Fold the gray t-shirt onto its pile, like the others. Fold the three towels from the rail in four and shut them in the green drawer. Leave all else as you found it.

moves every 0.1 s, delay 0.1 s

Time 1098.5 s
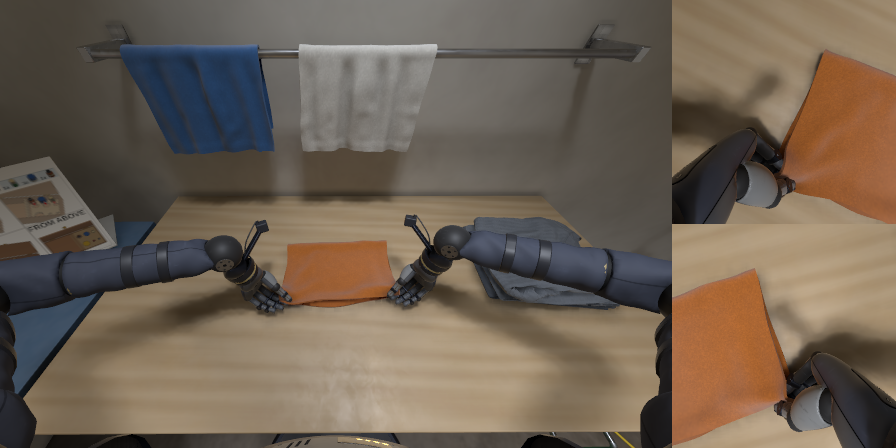C546 R535641320431564465547576546000t514542624i522550626m504547624r488547621l472549609e619569280 L464641317573564474552424461000t515461625i522450626m504454625r488453621l472451609e375569282 E500546

Rt505530485
Rt504522490i498486494m500498498r499504501l500504500 Lt503475489i498514494m501503497r500496501l500496501
Rt502504497i499501499m500508500r500507500l499510501 Lt501493496i499499499m500491500r500493500l499491501
Rt501490501i499512501m500517502r499519502l499518501 Lt500507499i499488500m500487500r499481502l500487501
Rt501487501i498514500m501515501r500514500l500514500 Lt500511500i499486500m500484500r500486500l500486500
Rt502485501i498515499m501513500r500510500 Lt500512501i499486499m501487500l501491500
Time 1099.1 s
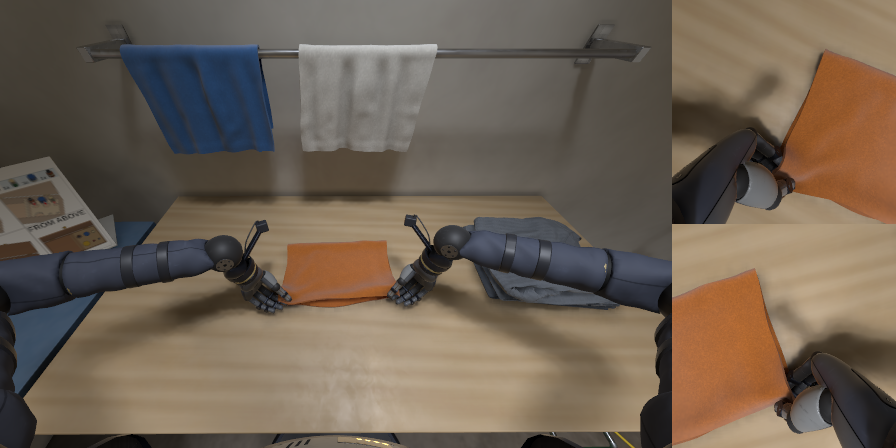C546 R535641320431564464547576545000t513541623i522555626m504555625r487555622l471558610e619569280 L464641317573564474552424461000t515461623i522445626m504446625r487445622l472443610e375569282 E500546

Rt500493501i500506499l501503499 Lt500507501i499494499m501492500r501497499l501494499
Rt500498500i500501499m500507501 Lt500502501i499500500m500494501
Rt500501500i501497500 Lt500499500i500502500m500494501
Ri500498500m499506502 Lm499494502
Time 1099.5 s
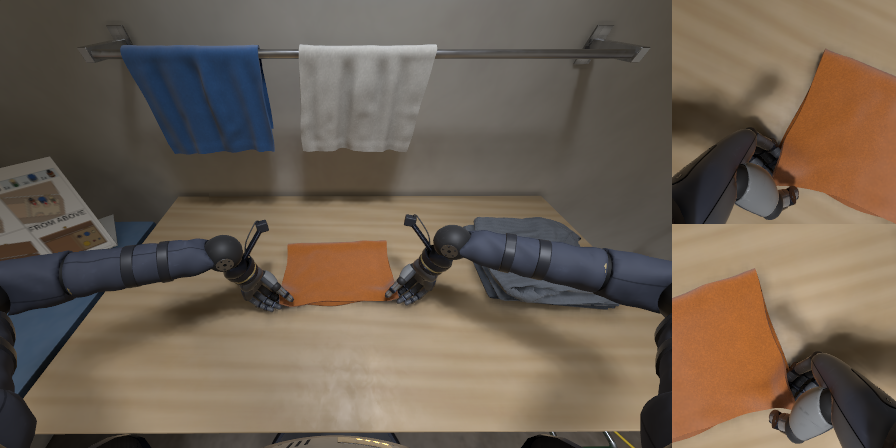C546 R535641320431564465547576546021t515528624i521566625m505563624r487564622l472567609e619569280 L464641317573564474552424461021t515472625i521435625m504438624r488435622l473433609e375569282 E500546

Rm499507502
Lm499494502
Rm499507503 Lm500494502
Rm499507503 Lm500493502
R506501500m499507503 L495501500
R511501500 L489501499
R514501499 L485500499m499493502
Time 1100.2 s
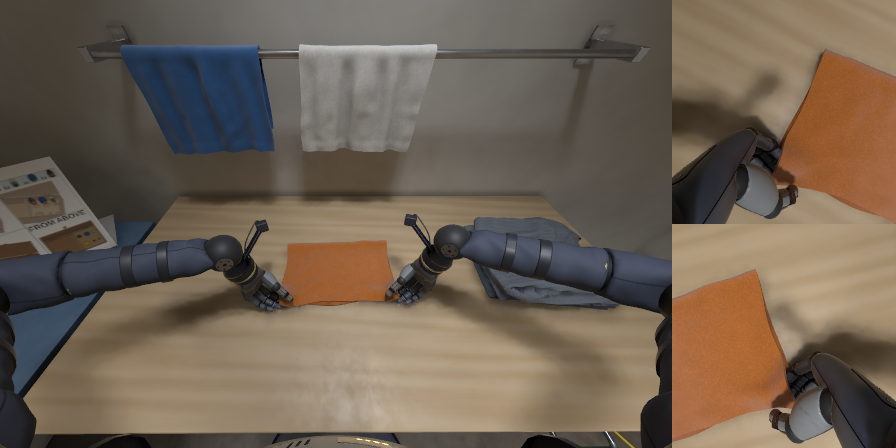C546 R535641320431564465547576546020t515529624i521564625m504564625r487564622l472567609e619569280 L463641317573564474552424460020t515471624i521436625m504436625r488435622l473433609e375569281 E500546

R515500499 L485499498m499496502
R516499499 L485499498
R516498499 L485498499m500498501
R515496499 L485495499m500499500
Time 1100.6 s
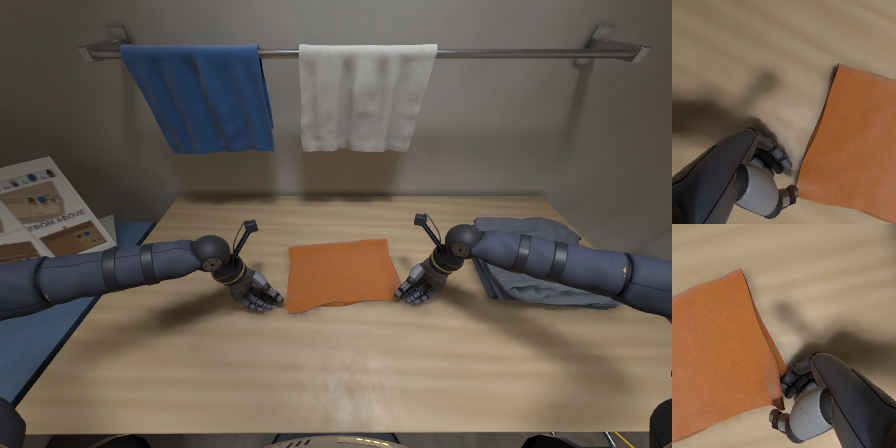C546 R541640320432564465547576546022t515529624i521564625m504567626r487564622l472567609e622568276 L457641317572564474552425461022t515471624i521436625m504432627r488435622l473433609e371567277 E500546

R514493500m500502500 L486492500m500502499
R513489501m501497499 L487489500m500504498
R512487501m501495498 L488487499
R510486500 L490486499
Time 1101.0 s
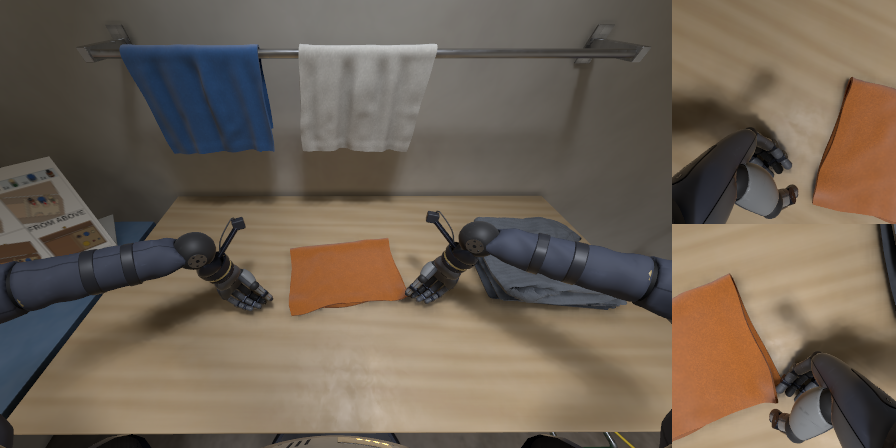C546 R548637320431564465547576545023t515529624i521564625m504569627r487564622l472567609e625566271 L451637316573564474552424461021t515470624i521436625m504433626r488435622l473433609e368565271 E500546

R508486500m500497499 L492485500
R507486501 L493486500
R506487501 L495488500
R503492501 L497492500
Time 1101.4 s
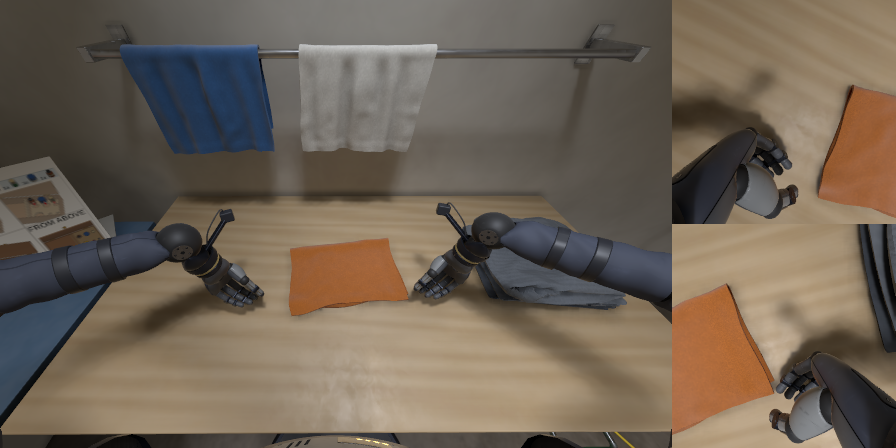C546 R552631320431564465547576545021t515529624i521564625m504565625r487564622l472567609e627563268 L447631316573564474552425461020t515470624i521436625m504435625r488435622l473433609e365562267 E500546

R501497500
hold
hold
hold
hold
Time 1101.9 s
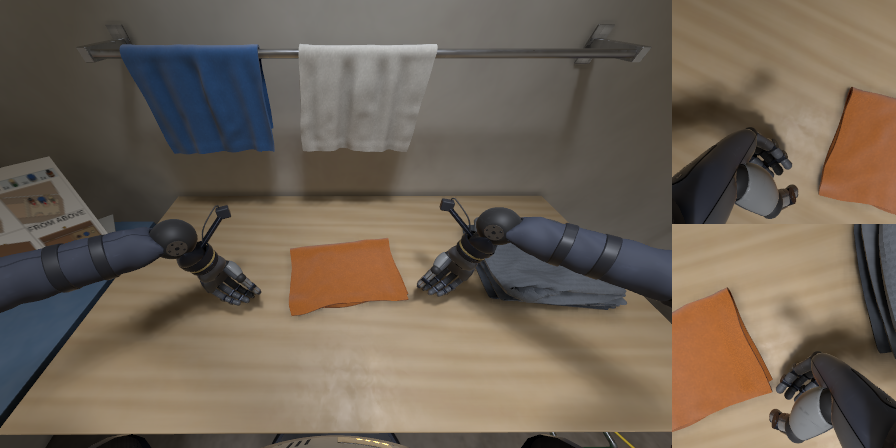C546 R552629320431564465547576545020t515529624i521564625m504564625r487564622l472567609e628562267 L446629316573564474552424461020t515470624i521436625m504435625r488435622l473433609e365561267 E500546

hold
R500501499
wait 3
B500500498
B500500491
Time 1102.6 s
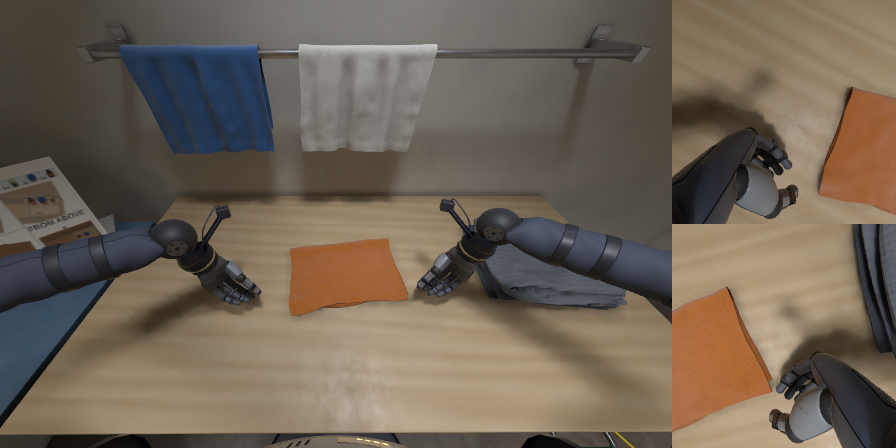C546 R552629320431564464547576545020t515529624i521564625m504564625r487564622l472567609e628563267 L446629316573564474552424461020t515470624i521436625m504435625r488435622l473433609e365561267 E500546

B500500480
R501500500 L501500500 B500500469
Le501495503 B500500459
Re500497501 B500500450
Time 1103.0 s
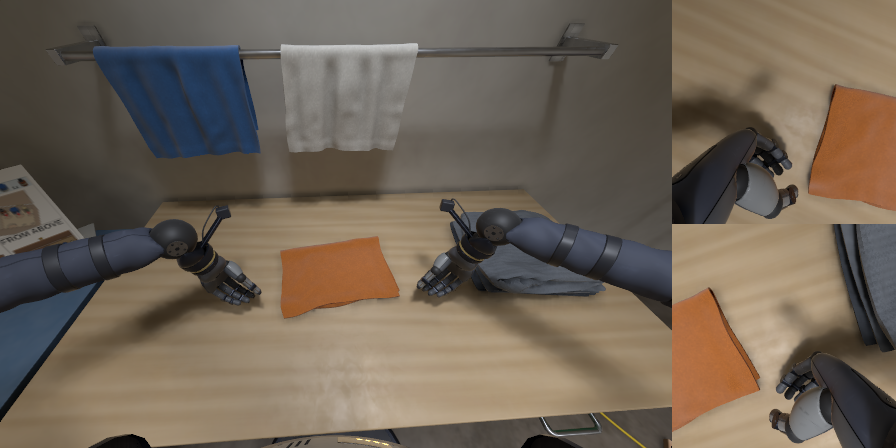C546 R553629320432564464547576545020t515529624i521564625m504564625r487564622l472567609e627563269 L446629316573564474552424461020t515470624i521436625m504435625r488435622l473433609e364561265 E500546

R501500499 L501499500 B500500442
B500500435
R501500499 B500500429
R501500500500501500500 L501500500 B500500425
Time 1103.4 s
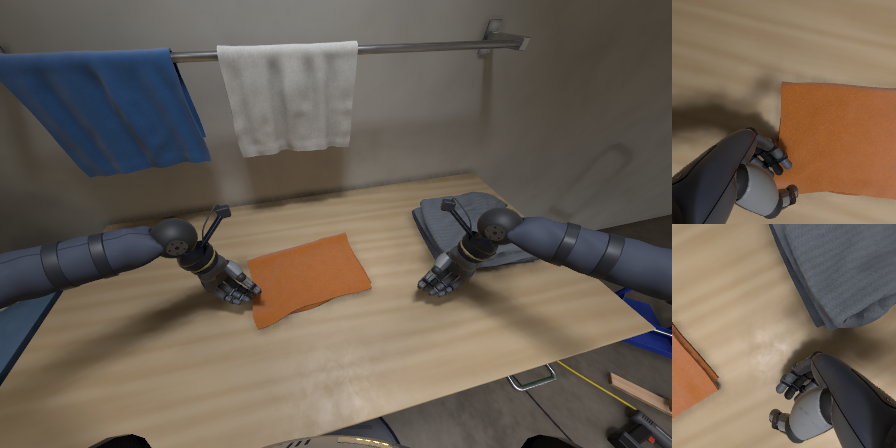C546 R553629320432564464547576545020t515529624i521564625m504564625r487564622l472567609e626561271 L447629316573564474552424461020t515470624i521436625m504435625r488435622l473433609e364560264 E500546

B500500422
B500500421
B500500421
B500500423
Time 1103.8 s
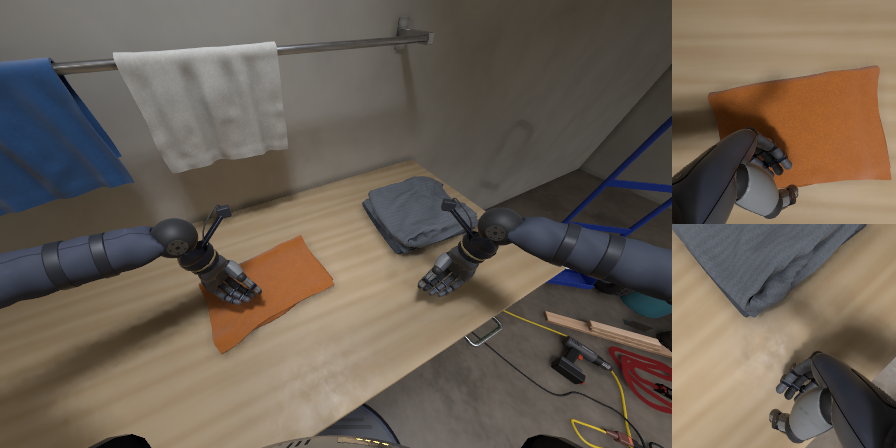C546 R553629320431564465547576545020t515529624i521564625m504564625r487564622l472567609e626561271 L447629316573564474552424461020t515470624i521436625m504435625r488435622l473433609e364560263 E500546

B500500426
B500500431
B500500437
B500500445
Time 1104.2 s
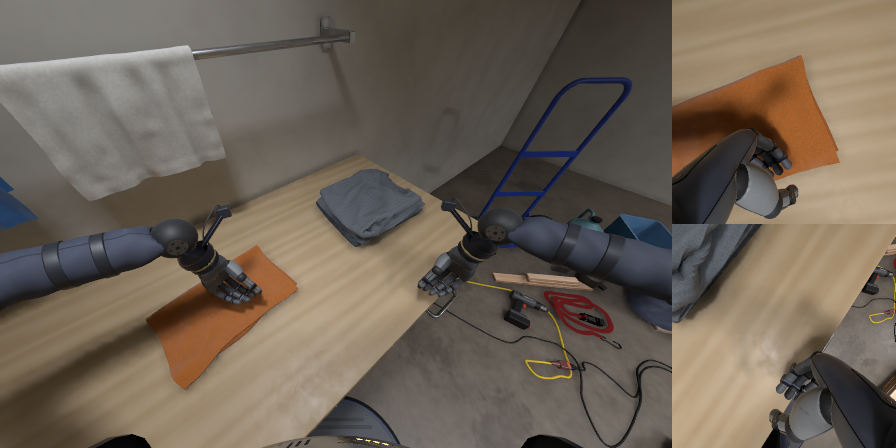C546 R553629320431564465547576545020t515529624i521564625m504564625r487564622l472567609e626561270 L447629316572564474552424461020t515470624i521436625m504435625r488435622l473433609e364560264 E500546

B500500453
R499499500 B500500463
L499500499 B500500473
R498500500500499500500 B500500484
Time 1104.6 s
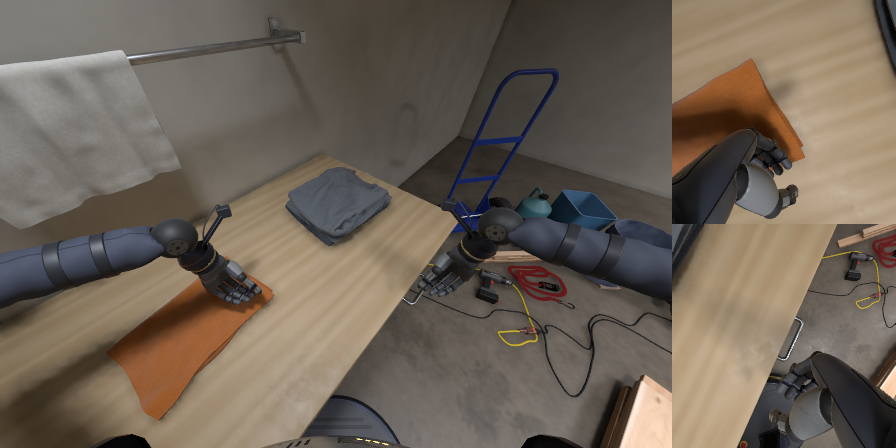C546 R553629320431564465547576545020t515529624i521564625m504564625r487564622l472567609e627561268 L446629316572564474552424461020t515470624i521436625m504435625r488435622l473433609e365560266 E500546

R498500500 L498500499
hold
L499500500
hold
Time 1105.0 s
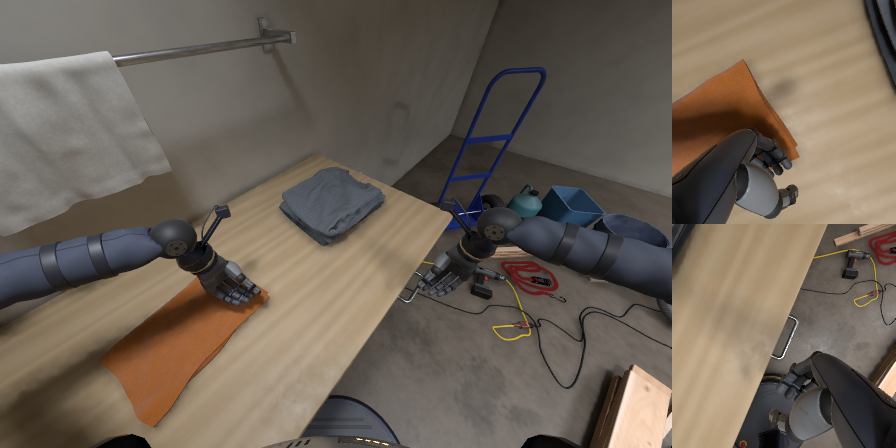C546 R552629320431564464547576545020t515529624i521564625m504564625r487564622l472567609e628561267 L446629316573564474552424461020t515470624i521436625m504435625r488435622l473433609e365560267 E500546

hold
hold
E489504
E464514
E433527
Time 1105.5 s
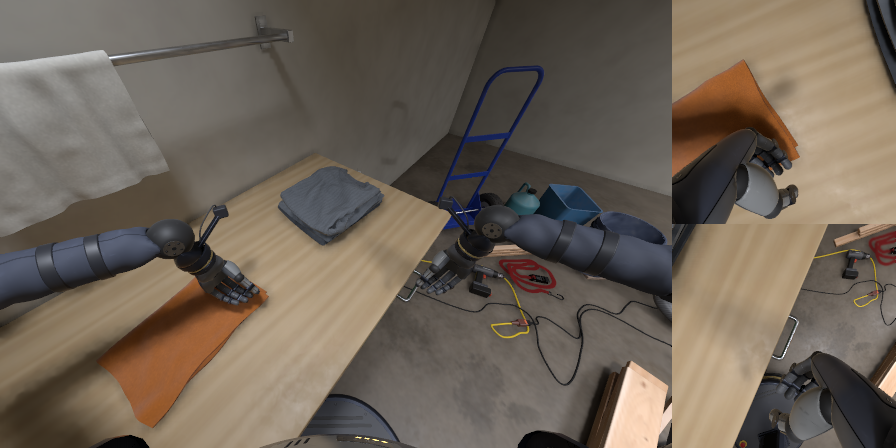C546 R550629321432564463546576546020t515529624i521564625m504564625r487564622l472567609e627561271 L444629315573564476553424462020t515470624i521436625m504435625r488435622l473433609e364560264 E499546

E409536
E405538
E423531
hold
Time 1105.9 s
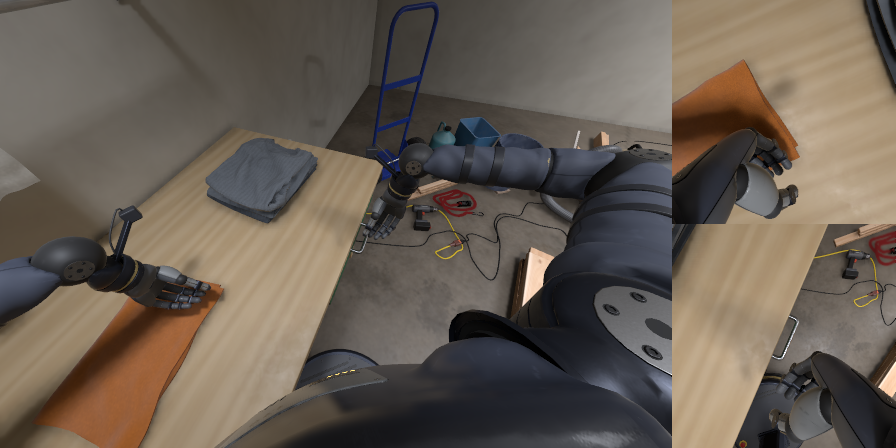C555 R514626336450564441526576560020t515529624i521564625m504564625r487564622l472567609e603558316 L417626293577564503563424483020t515470624i521436625m504435625r488435622l473433609e360557217 E478555

hold
hold
hold
hold
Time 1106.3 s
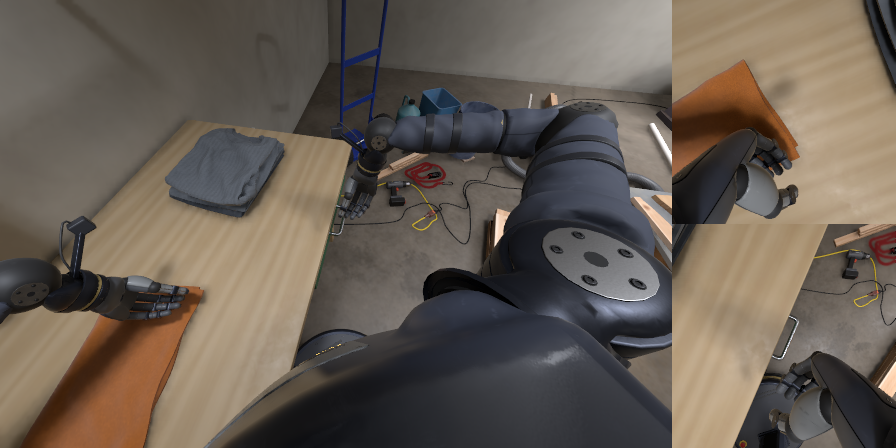C557 R502625338457564436520576562020t515529624i521564625m504564625r487564622l472567609e593557328 L410625284576564512565424490020t515470624i521436625m504435625r488435622l473433609e362556202 E472557

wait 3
Re501509498
Re502517496
Re502519495
Re501518495
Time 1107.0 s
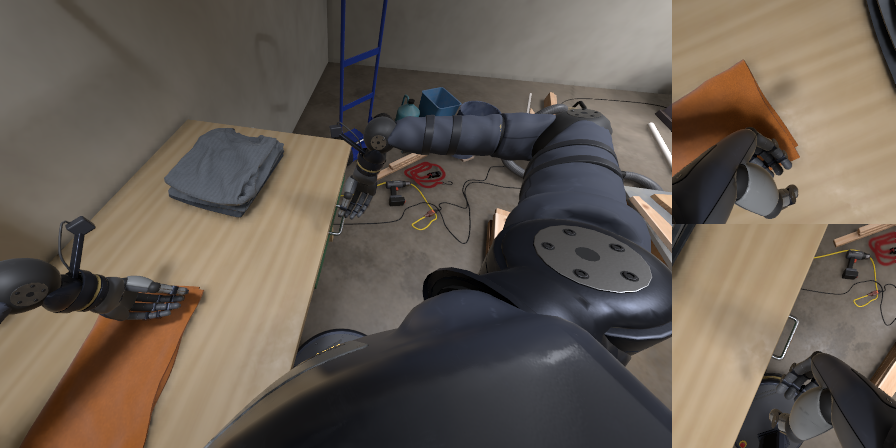C557 R502625338457564436520576562020t515529624i521564625m504564625r487564622l472567609e594561327 L410625284576564512565424490020t515470624i521436625m504435625r488435622l473433609e363556202 E472557

Re500519495
Re500518495
Re499518495
Re499520494
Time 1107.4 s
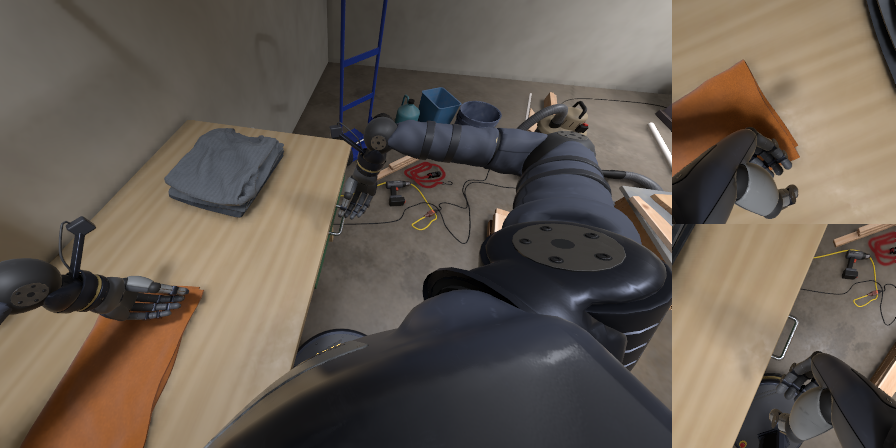C557 R502625338457564436520576562020t515529624i521564625m504564625r487564622l472567609e594569325 L410625284576564512565424490020t515470624i521436625m504435625r488435622l473433609e362556202 E472557

Re498520494
Re497522493
Re495524492
Re494525492
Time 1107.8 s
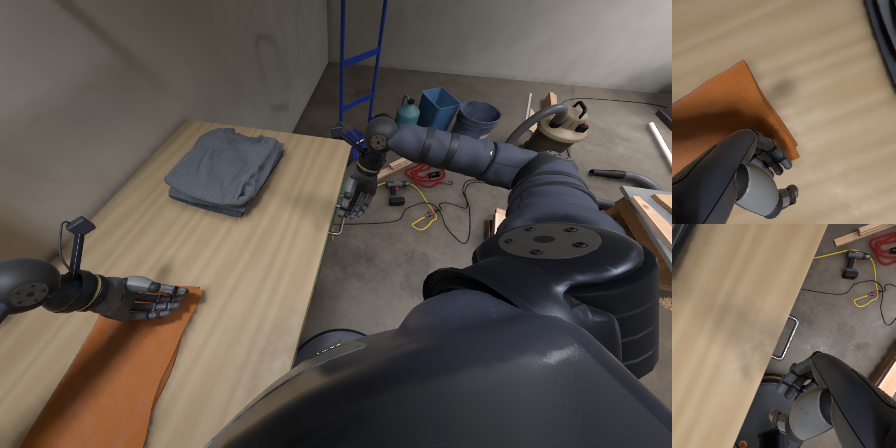C557 R502625338457564436520576562020t515529624i521564625m504564625r487564622l472567609e593578322 L410625284576564512565424490020t515470624i521436625m504435625r488435622l473433609e362556202 E472557

Re492526491
Re490528490
Re488529489
Re485529489
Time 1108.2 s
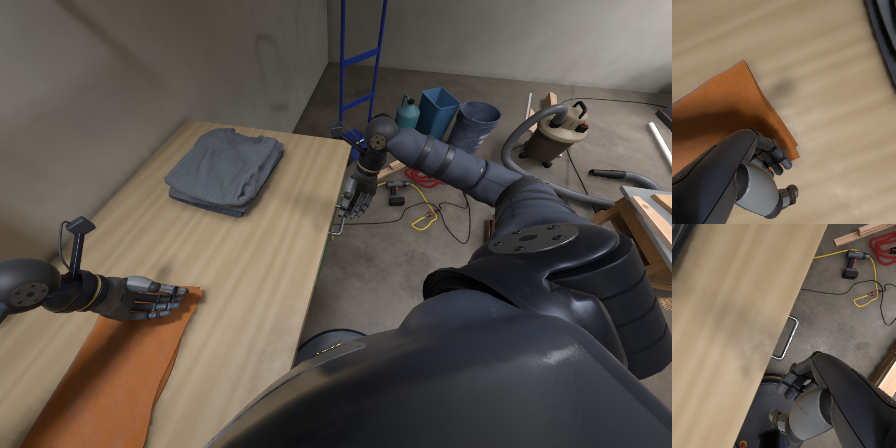C557 R502625338456563436520576562020t515529624i521564625m504564625r487564622l472567609e590589318 L410625284576564512565424490020t515470624i521436625m504435625r488435622l473433609e362556202 E472557

R500500500501499500500t500494500i500506500m500506500r500506500l500506500e488524489
R503500500504497501500e498511491
R506500500506496502500t500495500
R508500500507495503500r500502500
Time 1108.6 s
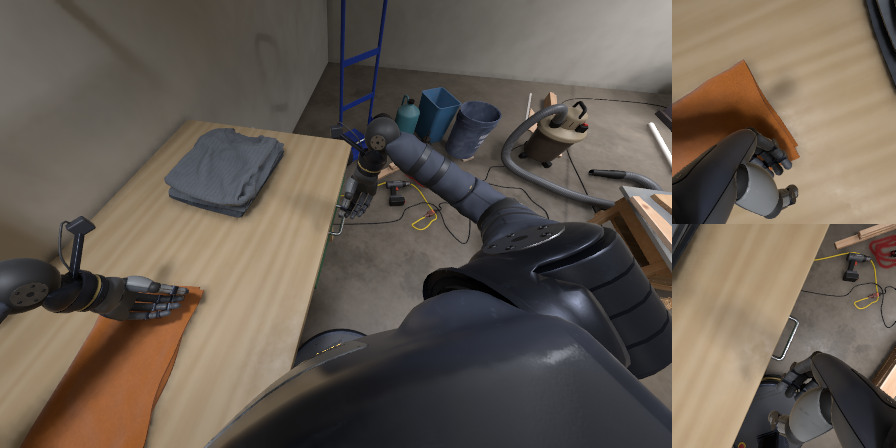C557 R503625338457565437518574564029t515525624i521569625m504568625r487569622l472571609e586599313 L410625284576564512565424490020t515470624i521436625m504435625r488435622l473433609e363556202 E472557

R508499500508495504500
R508499500508495504500
R508500499509494503500
R508501500509494503500
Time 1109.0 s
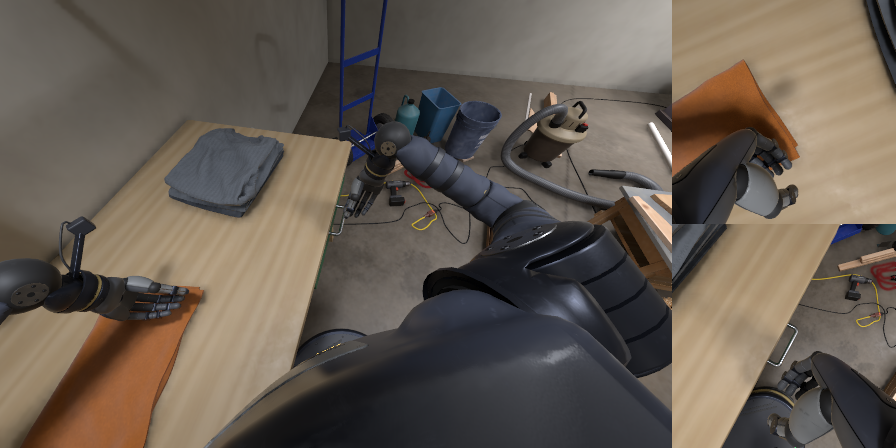C557 R506625339458570442509567574032t515523624i521570625m504570625r487571622l472573609e592596310 L410625284576564512565424490020t515470624i521436625m504435625r488435622l473433609e362556202 E472557

R508501500509494504500
R508501500509494504500
R508501500510494504500
R508501501511493504500
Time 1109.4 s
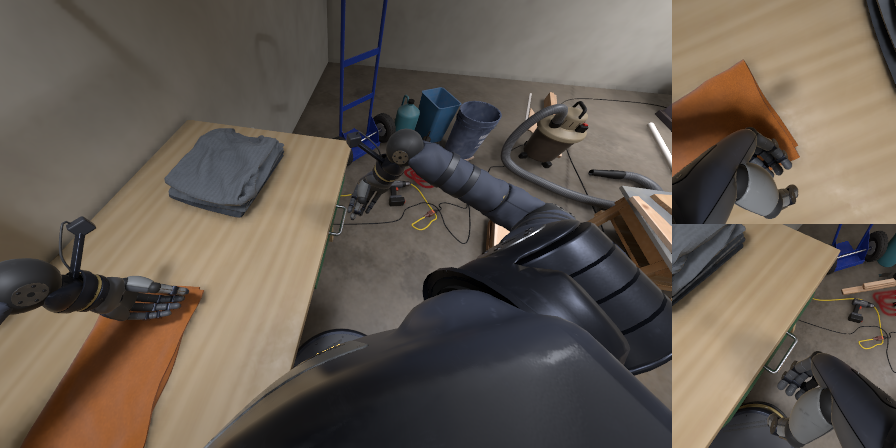C557 R510626339460575448498556583032t515523624i521570625m504570625r487571622l472573609e599593305 L410625284576564512565424490020t515470624i521436625m504435625r488435622l473433609e362556202 E472557

R508501501511493504500
R508502501511493505500
R508503500511492505500
R508503500511492505500
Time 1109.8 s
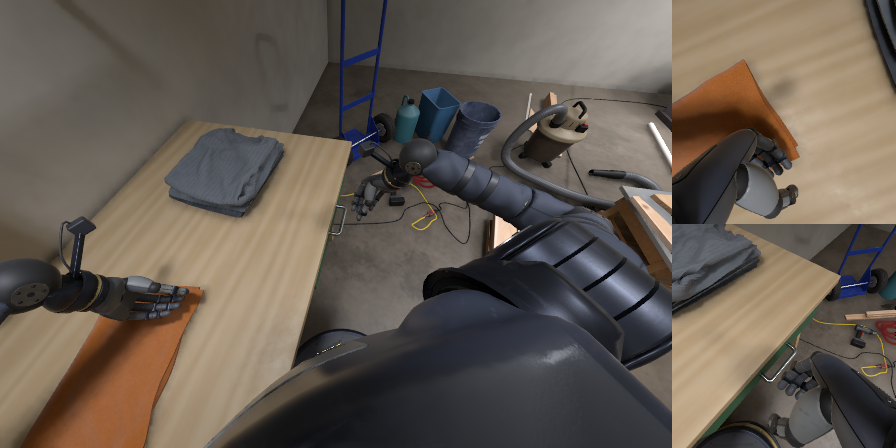C557 R513626340460581457486541590032t515523624i521570625m504570625r487571622l472573609e607588299 L410625284576564512565424490020t515470624i521436625m504435625r488435622l473433609e363556202 E472557

R507503501512493505500
R507503502512493505500
R506504502512492505500
R505504502512492505500
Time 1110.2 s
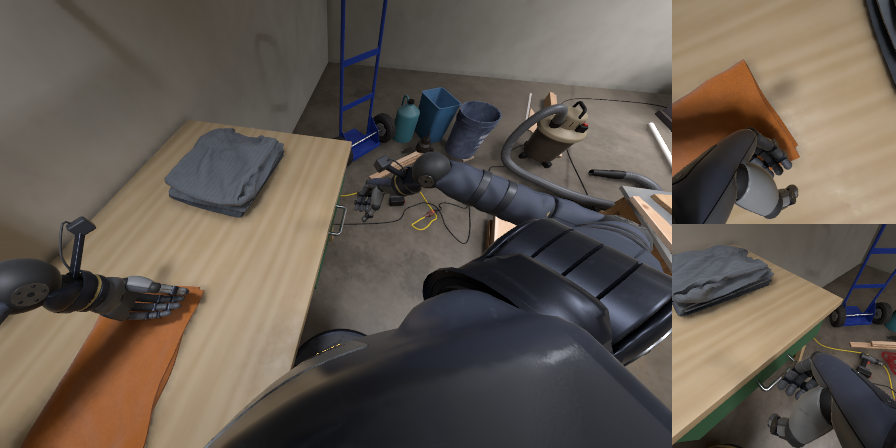C557 R516628340458585467473523593032t515523624i521570625m504570625r487571622l472573609e613585292 L410625284576564512565424490020t515470624i521436625m504435625r488435622l473433609e362556202 E472557

R505505501512492505500
R505505501513491505500
R504505502513491505500
R503505503513492505500e503503485
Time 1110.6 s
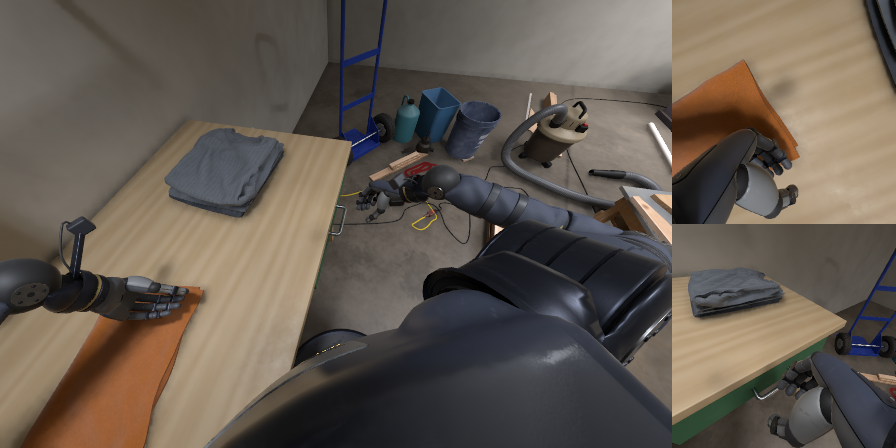C557 R518630342456587477459503591032t515523624i521570625m504570625r487571622l472573609e616584284 L410625284576564512565424490020t515470624i521436625m504435625r488435622l473433609e362556202 E472557

R502506503513492506500e501506486
R501507503513491506500e503500491
R501507503513491505500
R500509503513491505500
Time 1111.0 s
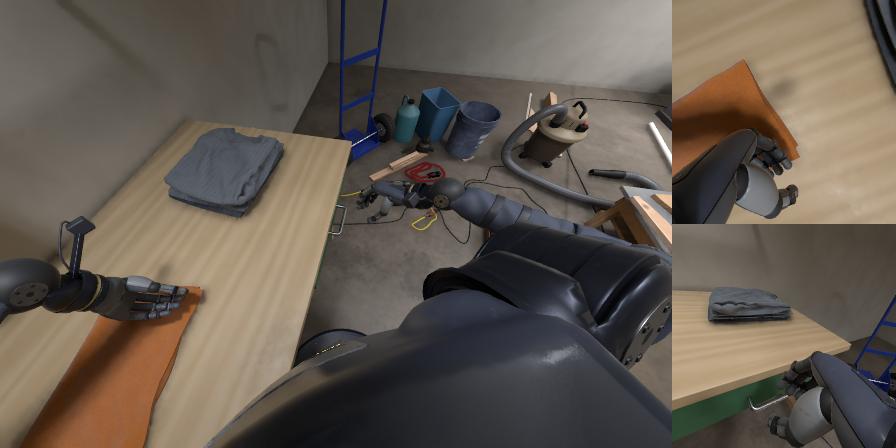C557 R519632343451586489448482584032t515523624i521570625m504570625r487571622l472573609e617585278 L410625284576564512565424490020t515470624i521436625m504435625r488435622l473433609e362556203 E472557

R501512505513492505500e501495505
R502514507513493505500e493520489
R501514506512492505500
R499513504513491505500
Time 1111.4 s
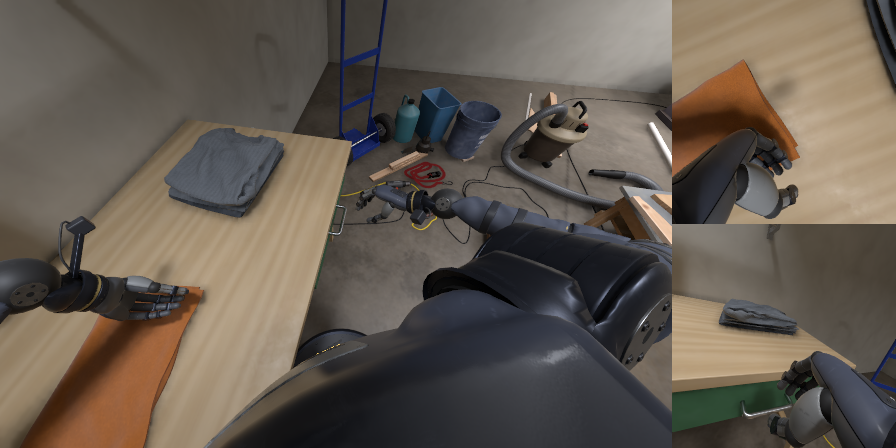C557 R519637346445584499441463572032t515523624i521570625m504570625r487571622l472573609e617585278 L410625284576564512565424490020t515470624i521436625m504435625r488435622l473433609e363556202 E472557

R498514504513491505500
R497516505513491505500
R497516505513492505500
R497517504513492505500
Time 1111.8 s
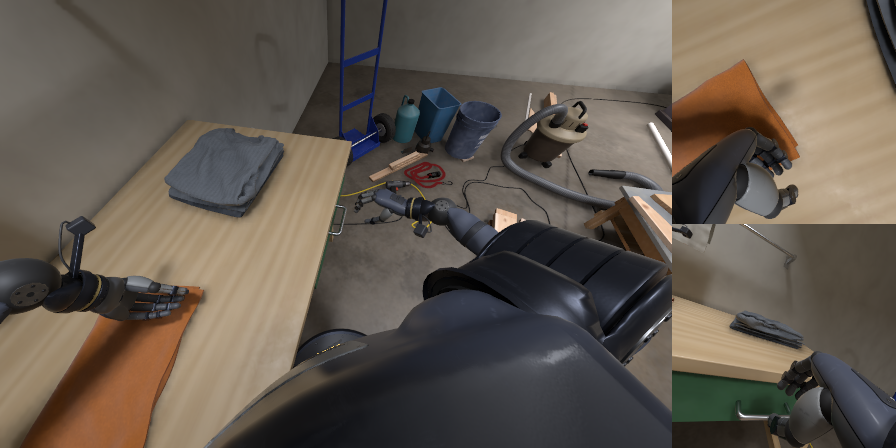C557 R518643349439579507436446555032t515523624i521570625m504570625r487571622l472573609e604606268 L410625284576564512565424490020t515470624i521436625m504435625r488435622l473433609e362556203 E472557

R498517504512492504500
R497516504512492504500
R496515504511492504500
R496515503511493504500
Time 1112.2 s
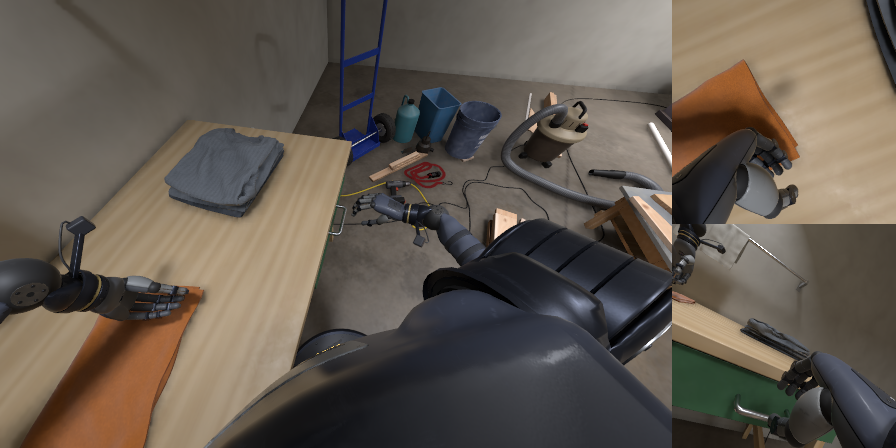C557 R517650350432572513435433535032t515523624i521570625m504570625r487571622l472573609e592617266 L410625284576564512565424490020t515470624i521436625m504435625r488435622l473433609e362556203 E472557

R496515502510493504500
R496514502509494503500
R494512502507496503500
R492511502
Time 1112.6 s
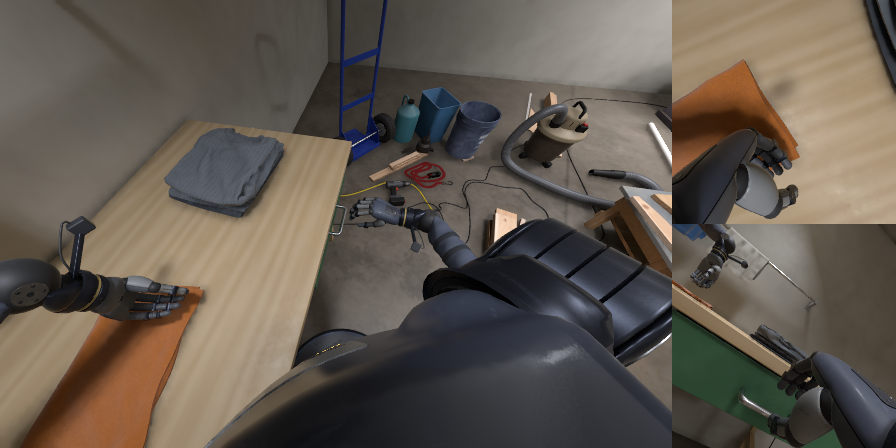C557 R515656352426566516437425518032t515523624i521570625m504570625r487571622l472573609e583622270 L410625284576564512565424490020t515470624i521436625m504435625r488435622l473433609e362556202 E472557

R490511502
R489511502
R487511502
R487510503
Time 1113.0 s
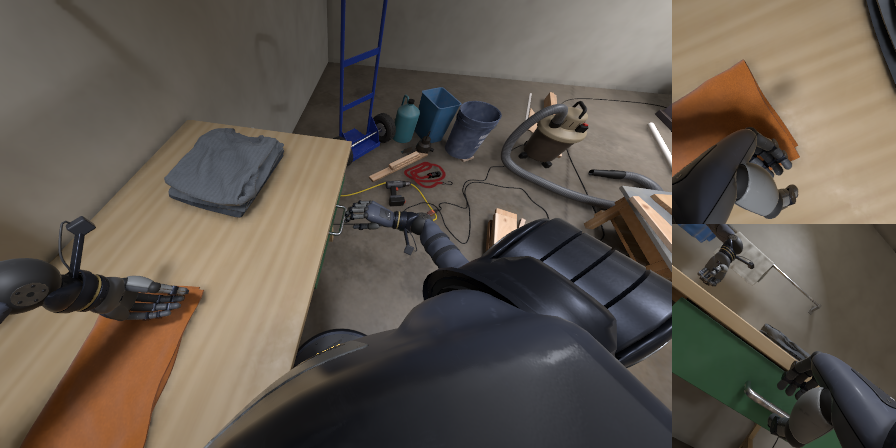C557 R511661353425564517438423514032t515523624i521570625m504570625r487571622l472573609e578624272 L410625284576564512565424490020t515470624i521436625m504435625r488435622l473433609e362556202 E472557

R487509503
R487509503
R489508502
hold
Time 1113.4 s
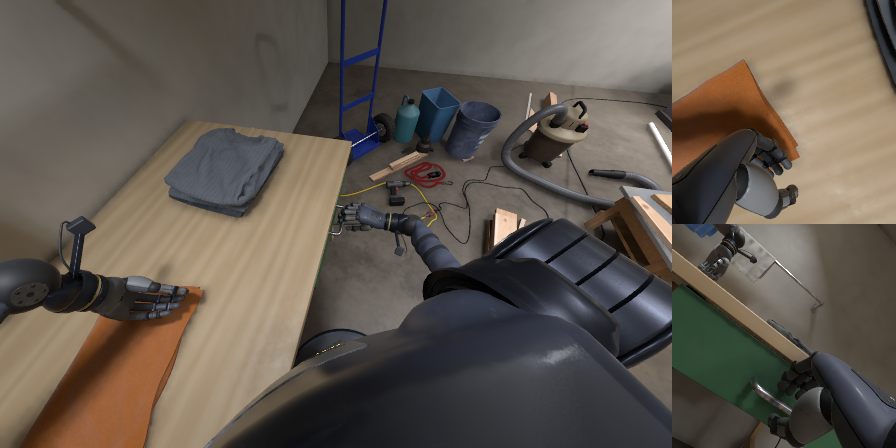C557 R505665354425564517438423515032t515523624i521570625m504570625r487571622l472573609e573626275 L410625284576564512565424490020t515470624i521436625m504435625r488435622l473433609e362556202 E472557

R499501500
hold
hold
Rt500505500i500495500m500495500r500494500l500495500
hold
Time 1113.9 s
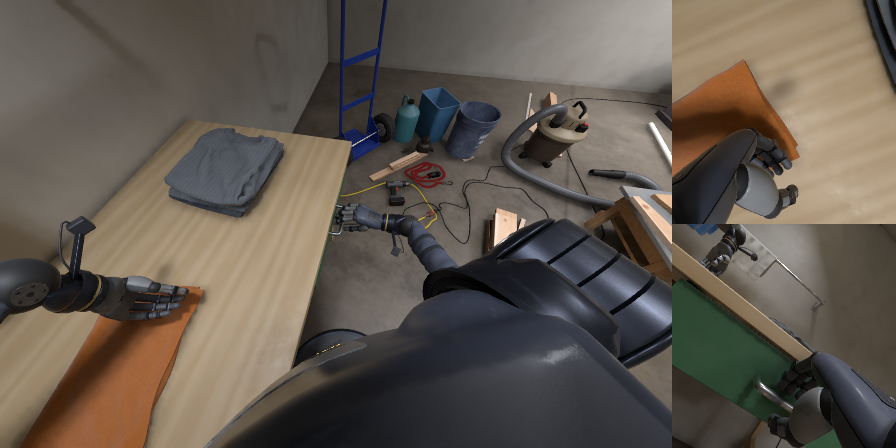C557 R503667354425564517438423515032t515523624i521570625m504570625r487571622l472573609e572626275 L410625284576564512565424490020t515470624i521436625m504435625r488435622l473433609e362556202 E472557

Rt500505500i500495500m500495500l501495500
Rt500504500i500495500m500495500r500494500l501495500
Rt500504500i500495500m500495500r500494500l500495500
Rt500504500i500495500m500495500r500494500l500495500
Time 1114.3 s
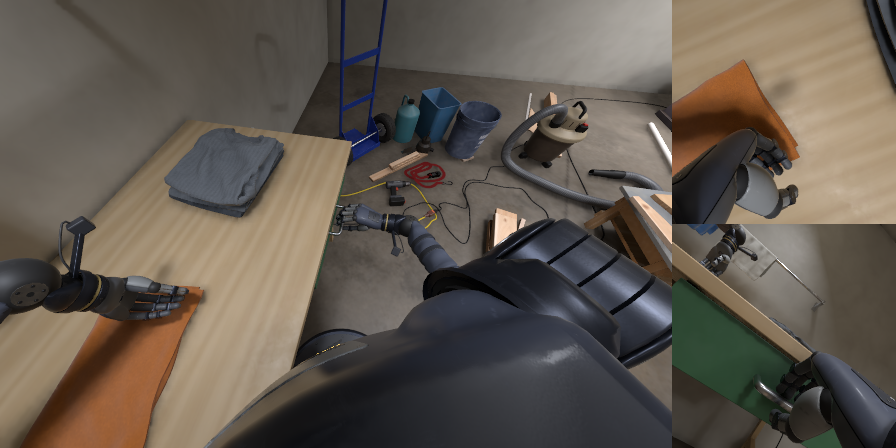C557 R503667354425564517438423515019t515529624i521564625m504563625r487563622l473566609e572626275 L410625284576564512565424490020t515470624i521436625m504435625r488435622l473433609e362556202 E472557

Rt500504500i500495500m500495500r500494500l500495500
Rt500504500i500495500m500495500r500499500l500495500
Rt500504500i500495500m500497500l500495500
Rt500504500i500498500m500501500l500495500
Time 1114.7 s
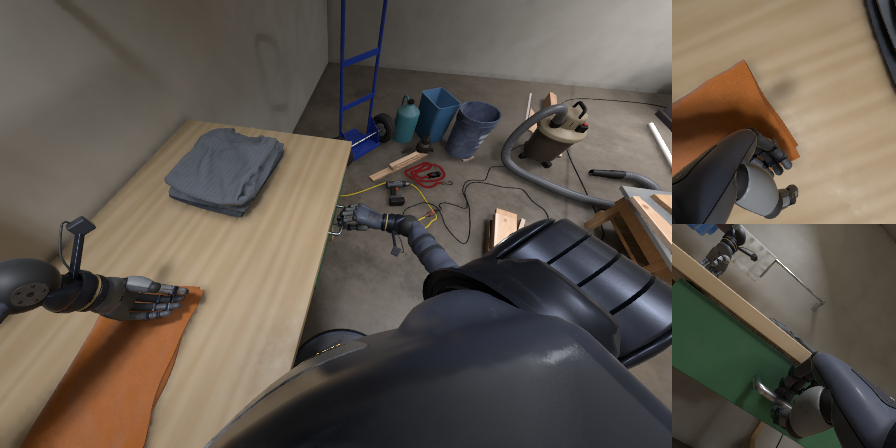C557 R503666354425564517438423514010t515534624i521558626m504559626r487559622l472560609e572626276 L410625284576564512565424490020t515470624i521436625m504435625r488435622l473433609e363556203 E472557

Rt500502499i500497499m500498499r500498499l500495500
Rt501514495i499491496m500494497r501496499
Rt503524490i499484494m500490496r501495498
Rt503530486i499482492m501489495r501494498
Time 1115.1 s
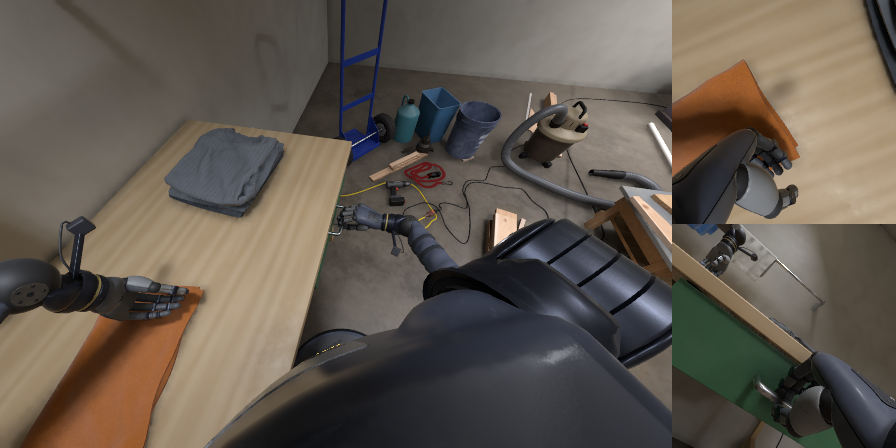C557 R503666354425564517438423514006t515536624i521557625m504558625r488559622l472554609e572626275 L410625284576564512565424490020t515470624i521436625m504435625r488435622l473433609e363556202 E472557

hold
Rl500499500
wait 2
R502500500
R506500499
R511499498
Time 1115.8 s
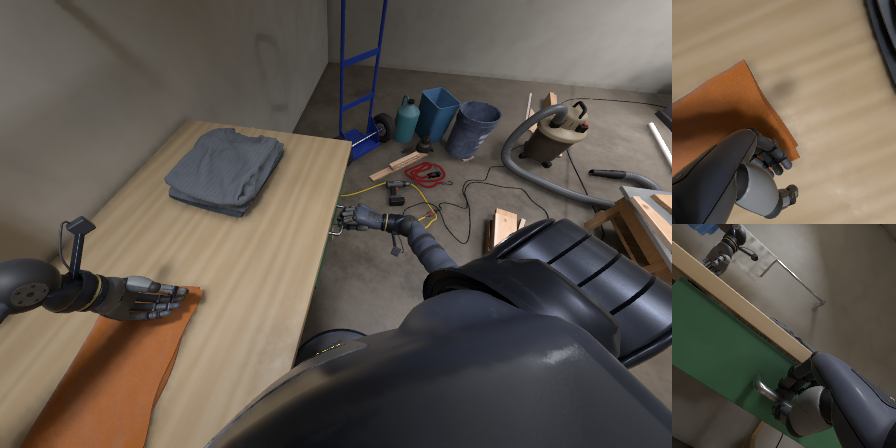C557 R503667354425564517438423514005t515537624i522557625m505558625r488559622l472553609e572626276 L410625284576564512565424490020t515470624i521436625m504435625r488435622l473433609e363556202 E472557

R514499497
R516500497
R517500496
R518499496
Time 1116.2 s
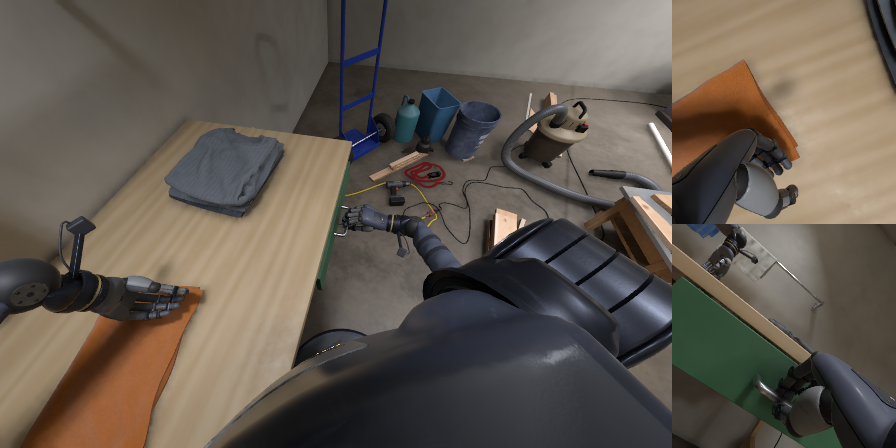C557 R509667353425564517438423514005t515537623i522557625m505558625r488559622l472553609e574625274 L410625284576564512565424490020t515470624i521436625m504435625r488435622l473433609e363556202 E472557

R517499497
R516499497
R517499496
R518499496
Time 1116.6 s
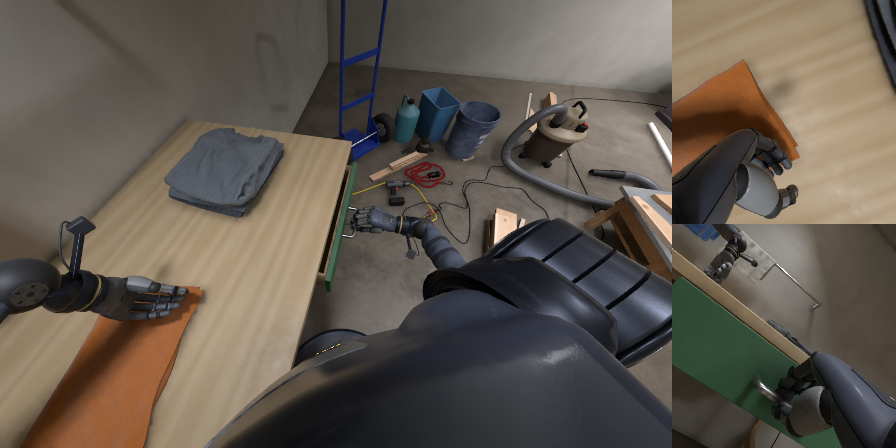C557 R516667352425564517438423514005t515537624i522557625m505558625r488559622l472553609e577624273 L410625284576564512565424490020t515470624i521436625m504435625r488435622l473433609e363556202 E472557

R519499496
R519499496500499500500
R520499496
R520499495
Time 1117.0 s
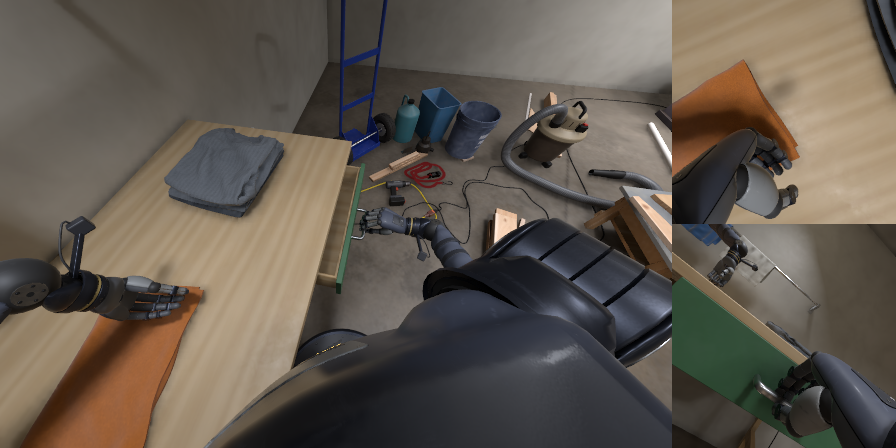C557 R523667350425564517437423514005t516537624i522557625m505557625r488558622l472553609e581623271 L410625284576564512565424490020t515470624i521436625m504435625r488435622l473433609e363556202 E472557

R520499495
R520499495
R520499495
R520499495
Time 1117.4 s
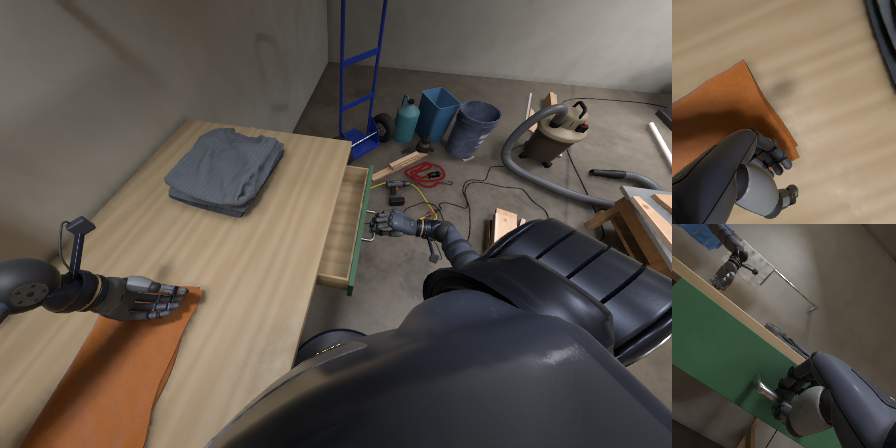C557 R532667348425564517437423514005t515537624i522557625m505557625r488558622l472553609e584621270 L410625284576564512565424490020t515470624i521436625m504435625r488435622l473433609e363556202 E472557

R520499495
R520499495
R520499495
R519499496
